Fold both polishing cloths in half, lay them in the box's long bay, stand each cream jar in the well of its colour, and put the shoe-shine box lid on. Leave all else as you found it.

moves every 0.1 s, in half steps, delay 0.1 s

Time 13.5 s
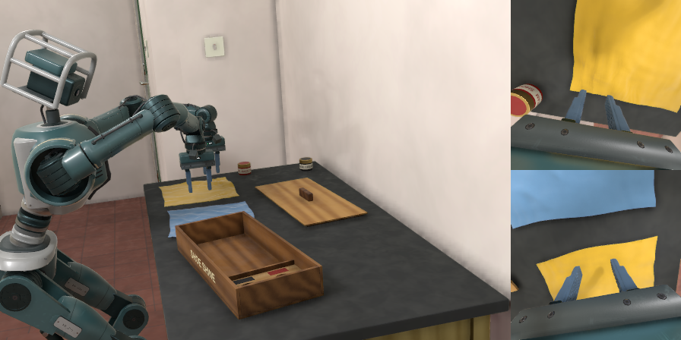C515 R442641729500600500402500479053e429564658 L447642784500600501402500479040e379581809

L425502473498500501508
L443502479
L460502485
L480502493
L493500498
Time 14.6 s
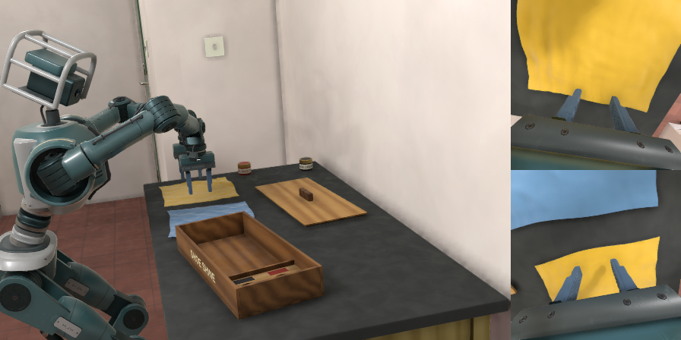C515 R442644728500600500402500480053e429564658 L432645778500600500402500479053e367582815

R500538494 L504538499500504500500
R501526497500502500500 L504526499
R502516499 L499520498
R500516500498500501497 L499516498
R500514500500500500509 L499514498
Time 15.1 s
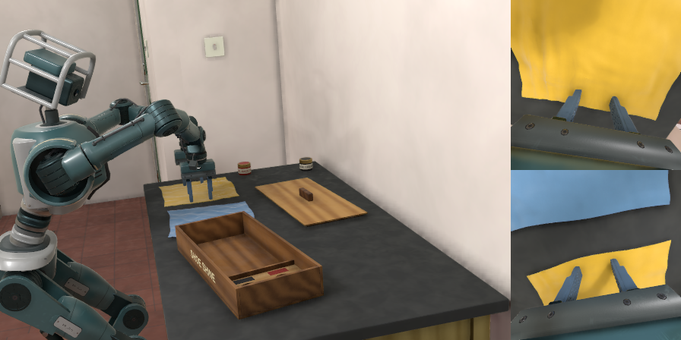C515 R442649727500600500402500481052e430567659 L433649778501600501402501481052e368584815

R502512499 L499512498
R502510499500500500494 L499510498499502503494
hold
R502508499
R502508499500500500494 L497508499499500503494
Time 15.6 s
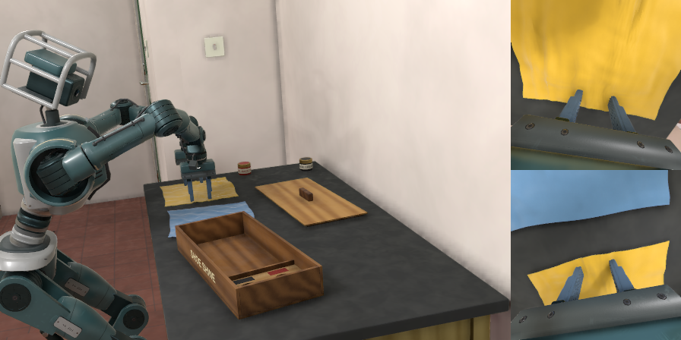C515 R442649727500600500402500481047e430567659 L433649778501600501402501482047e368584815

hold
R502508499500500500494 L497510499499500503494
hold
R502510499500500500494 L497510499499500503494
hold
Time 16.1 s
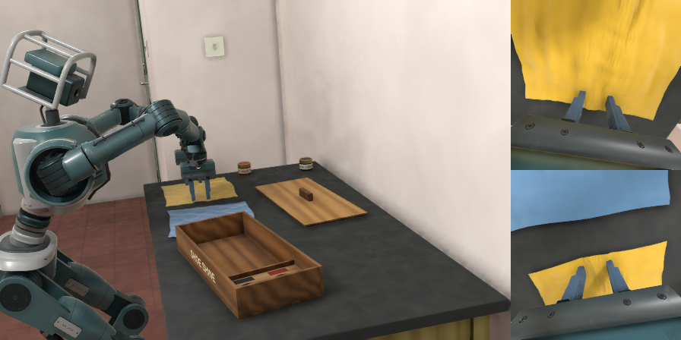C515 R442649727500600500402500481034e430567658 L433649778501600501402501482033e368584815

R502508499500500500494 L498510501499500503494
hold
R502510499498500501494 L496510501499500503494
hold
R500508500500500500494 L496510501499500503494
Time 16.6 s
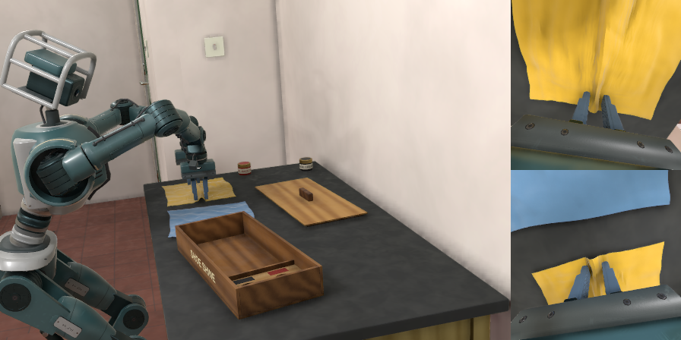C515 R442649727500600500402500482023e430567659 L433649778501600501402501482022e369584815

hold
R500510500500500500494 L496512501499500503494
hold
R500510500500500500496 L496510501499500503496
hold
